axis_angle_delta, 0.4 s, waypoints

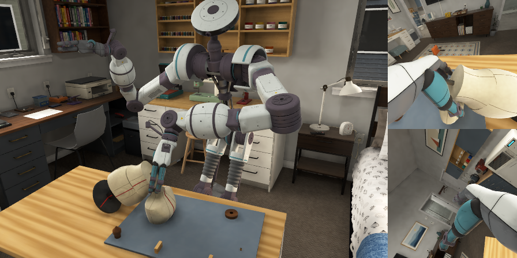R 603 -449 674, 87 49 6, 49 -87 2, 119, tips 21 -14 152, 30 130 154, 6 130 155. L 676 100 172, 20 -23 -95, -73 -68 1, 104, tips 21 7 153, 30 -120 155, 5 -117 155. Camera 1344 821 754, -74 -57 -35, -60 80 -2

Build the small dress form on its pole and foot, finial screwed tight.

right rotation: -0.02 -0.03 1.00 0.7; thumb: 0.0 0.0 0.0; index: 0.0 0.0 0.0; middle: 0.0 0.0 0.0
left position: 0.0 -0.2 0.1; rotation: 0.09 -0.35 -0.93 1.9; gripper: 11.1; thumb: 0.0 0.3 0.0; index: 0.0 -0.4 0.0; middle: 0.0 -0.6 0.0
